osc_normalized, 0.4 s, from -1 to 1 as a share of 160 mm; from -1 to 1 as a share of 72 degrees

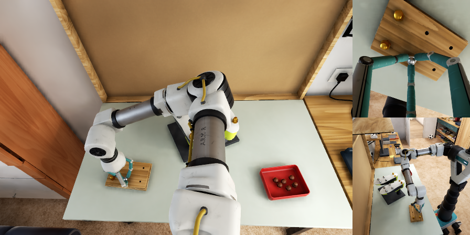R 413 -8 37, 0 1 -100, -33 -94 -1, 13, tips 0 -12 199, 11 7 200, -12 7 199. Camera 39 -208 852, 61 -6 -79, -19 -98 -7

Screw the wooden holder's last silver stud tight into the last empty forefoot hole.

[0.144, -0.191, 0.232, -0.002, 0.002, 0.142, 1.00, 0.000, 0.000, 0.000, 0.000, 0.000, 0.000, 0.000, 0.000, 0.000]
